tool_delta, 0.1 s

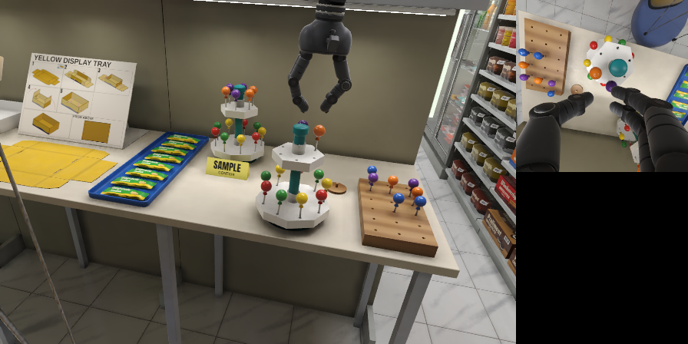R 143 215 772, -3 100 2, -100 -3 4, 28, tips 0 -26 176, 15 24 178, -15 24 178. Base. Camera 464, 2 46 89, 100 -5 0

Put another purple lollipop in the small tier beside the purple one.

R483462514501500491499t500500500i500499500m500500500 B500500500
